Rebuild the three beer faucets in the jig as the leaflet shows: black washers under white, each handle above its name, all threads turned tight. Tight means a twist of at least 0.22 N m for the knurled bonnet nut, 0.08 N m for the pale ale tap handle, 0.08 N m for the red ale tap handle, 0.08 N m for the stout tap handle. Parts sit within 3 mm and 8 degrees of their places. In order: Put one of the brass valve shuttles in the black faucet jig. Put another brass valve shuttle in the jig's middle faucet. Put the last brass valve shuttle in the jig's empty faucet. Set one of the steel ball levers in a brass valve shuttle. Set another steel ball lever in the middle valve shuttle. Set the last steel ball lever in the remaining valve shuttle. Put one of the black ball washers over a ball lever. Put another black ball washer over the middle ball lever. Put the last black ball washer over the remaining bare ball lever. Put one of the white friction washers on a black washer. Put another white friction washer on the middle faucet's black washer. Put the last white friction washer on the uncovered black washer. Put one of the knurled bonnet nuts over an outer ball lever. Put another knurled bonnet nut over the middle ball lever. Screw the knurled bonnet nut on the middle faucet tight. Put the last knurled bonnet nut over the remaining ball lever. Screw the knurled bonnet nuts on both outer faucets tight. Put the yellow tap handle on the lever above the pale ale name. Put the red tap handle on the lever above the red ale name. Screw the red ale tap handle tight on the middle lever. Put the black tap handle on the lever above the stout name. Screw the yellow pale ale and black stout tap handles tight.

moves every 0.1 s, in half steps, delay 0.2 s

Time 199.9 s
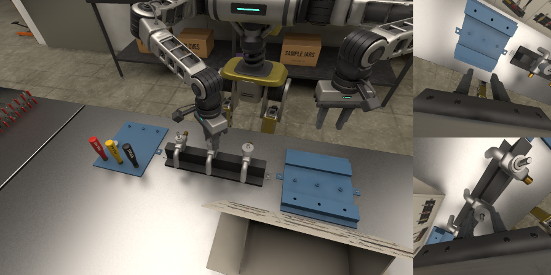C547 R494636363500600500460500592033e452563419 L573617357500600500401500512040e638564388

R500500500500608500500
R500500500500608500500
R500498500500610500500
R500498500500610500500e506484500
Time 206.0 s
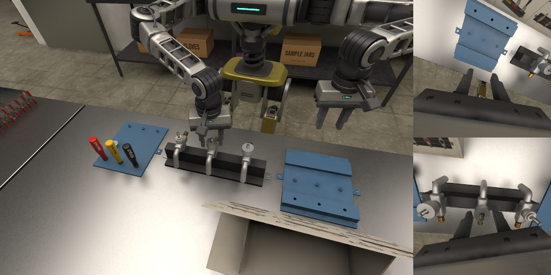C547 R494636363500600500400500497043e451566419 L573617357500600500401500512040e638564388

hold
R500500500500508500500
R500500500500548500500e502490501
R500500500500590500500
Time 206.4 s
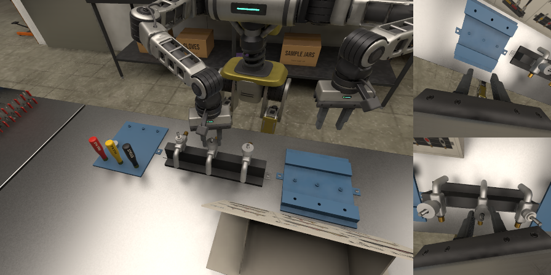C547 R494636363500600500400500498033e451566419 L573617357500600500401500512040e638564388

R500500500500608500500
R500500500500610500500
R500500500500612500500
R500500500500612500500
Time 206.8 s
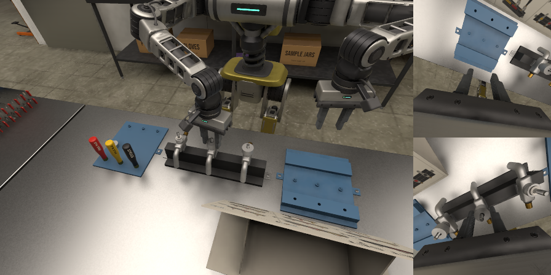C547 R494636363500600500419500559033e452564419 L573617357500600500401500512040e638565388

R500500500500612500500
R500500500500612500500e504486499
R500500500500612500500
R500500500500610500500
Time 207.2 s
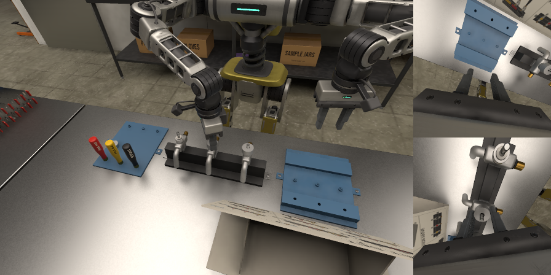C547 R494636363500600500490500599033e452563419 L573617357500600500401500512040e638565388

R500500500500612500500
R500500500500612500500
R500500500500612500500
R501500498500612500500e508482500
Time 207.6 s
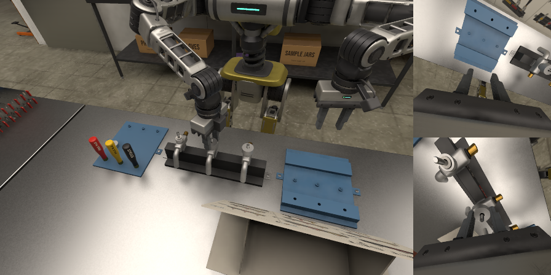C547 R494636363500600500567500574033e453560419 L573617357500600500401500512040e638564388

R501500498500612500500
R501500498500612500500
R501500498500612500500
R499498497500612500500
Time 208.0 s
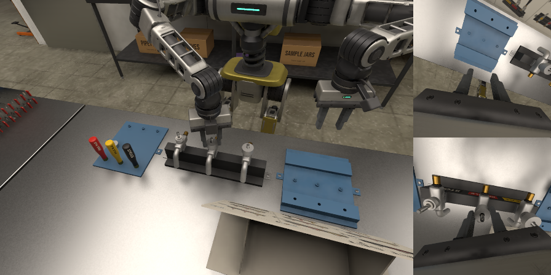C547 R494636363500600500600500500033e454557419 L573617357500600500401500512040e638565388

R498498499500612500500
R498498499500612500500
R499498497500612500500e517476499
R499498497500610500500
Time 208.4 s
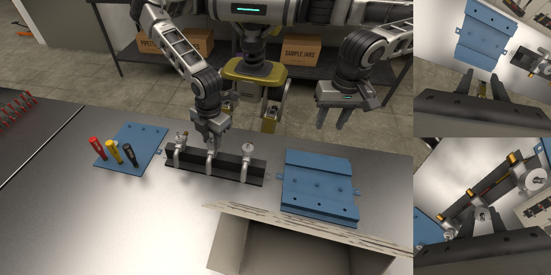C547 R494636363500600500567500426033e456555419 L573617357500600500401500512040e638565388

R498498499499610502500
R498498499499612502500
R498498499500612500500
R498498499500604500500
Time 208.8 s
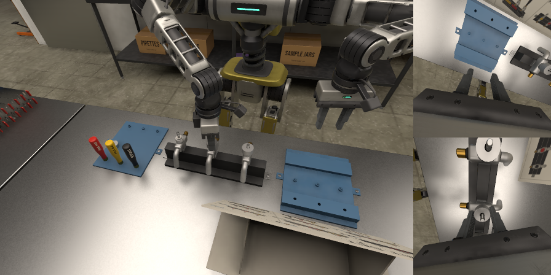C547 R494636363500600500490500400033e459550419 L573617357500600500401500512040e638564388

R498498499500566500500
R498498499500524500500
hold
hold
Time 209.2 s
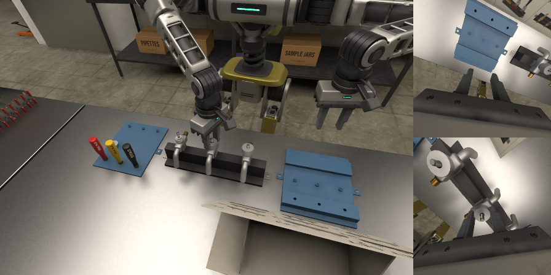C547 R494636363500600500435500424033e462547419 L573617357500600500401500512040e638564388

R498498499500500500510
hold
hold
hold
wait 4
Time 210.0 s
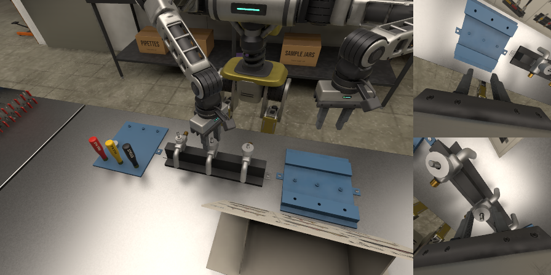C547 R494636363500600500435500424040e462547419 L573617357500600500401500512040e638564388

R502500501500476500500
R502500501500432500500
R500502500500402500500
R500502500500392500500
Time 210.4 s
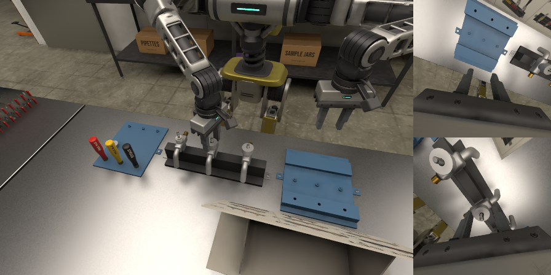C547 R494636363500600500446500416043e462547419 L573617357500600500401500512040e638564388

R500500500500390500500
R500500500499390502500
R500500500499392502500
R500500500500392500500
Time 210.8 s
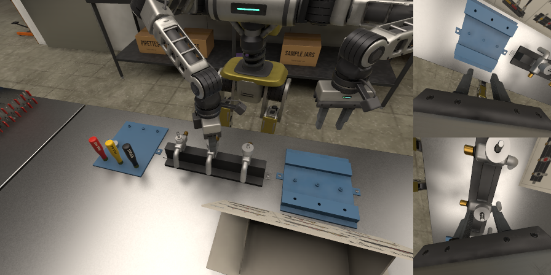C547 R494636363500600500524500403043e458551419 L573617357500600500401500512040e638564388

R500500500500390500500
R500500500500390500500
R502500501500392500500
R500500500500392500500
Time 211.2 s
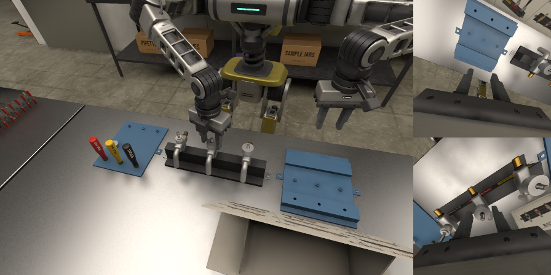C547 R494636363500600500587500451043e456555419 L573617357500600500401500512040e638564388

R500500500500390500500e496508501
R500500500500392500500
R500502500500392500500
R500502500500390500500
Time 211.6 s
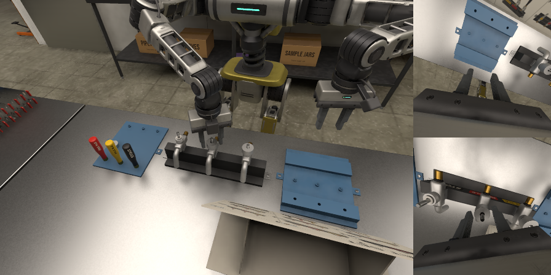C547 R494636363500600500595500530043e454558419 L573617357500600500401500512040e638565388

R500500500500390500500
R500500500500392500500
R500500500500392500500
R500500500500392500500
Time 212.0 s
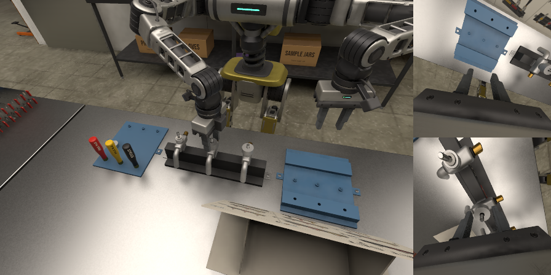C547 R494636363500600500543500590043e453561419 L573617357500600500401500512040e638565388

R500500500500390500500e501504498
R500500500500390500500
R500500500500392500500
R500500500500392500500
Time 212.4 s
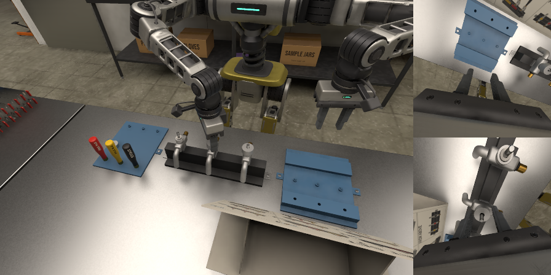C547 R494636363500600500464500593043e452563419 L573617357500600500401500512040e638564388

R500500500500390500500
R500500500500390500500
R500500500500392500500
R500500500500392500500
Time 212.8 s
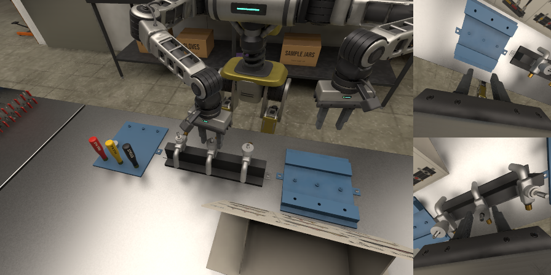C547 R494636363500600500412500547043e451565419 L573617357500600500401500512040e638564388

R500500500499416502500
R500500500499458502500
R500500500
hold
